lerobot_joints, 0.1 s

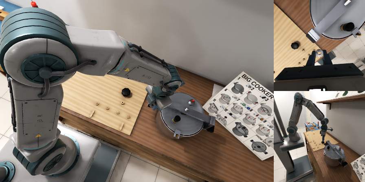R joints 17 20 -28 113 13 50 -14, 392 -287 1004, 0 1 -100, -62 -78 -1, 26. Torso joints 533. Base. Camera 100 -247 1626, 46 7 -88, 36 -93 11
{"j1.pos": 17.3, "j2.pos": 20.2, "j3.pos": -28.4, "j4.pos": 113.4, "j5.pos": 12.9, "j6.pos": 49.8, "j7.pos": -14.1, "grip.pos": 23, "t1.pos": 532.7, "forward.pos": 0.0, "left.pos": 0.0, "turn_left.pos": 0.0}

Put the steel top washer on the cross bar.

{"j1.pos": 21.5, "j2.pos": 25.0, "j3.pos": -28.8, "j4.pos": 103.8, "j5.pos": 14.7, "j6.pos": 55.4, "j7.pos": -14.9, "grip.pos": 22, "t1.pos": 532.8, "forward.pos": 0.0, "left.pos": 0.0, "turn_left.pos": 0.0}
